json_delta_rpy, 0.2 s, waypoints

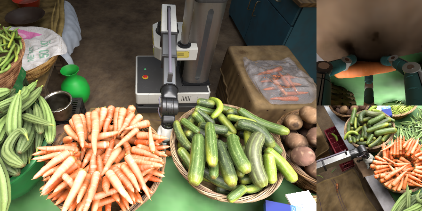R 123 878 23, 5 28 -96, -70 70 17, 45, tips 0 -36 147, 28 17 147, -20 10 150. Camera 217 1471 991, -6 -67 -74, -100 6 3

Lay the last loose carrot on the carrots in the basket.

{"arm": {"position": {"x": -0.9, "y": -31.4, "z": 29.3}, "rotation": {"roll": 15.6, "pitch": -5.1, "yaw": 0.6}, "grip": 0.20, "thumb": {"thumb_x": 0.0, "thumb_y": 4.0, "thumb_z": 0.5}, "index": {"index_x": -2.6, "index_y": 0.2, "index_z": -0.3}, "middle": {"middle_x": 3.5, "middle_y": -1.5, "middle_z": -0.9}}}
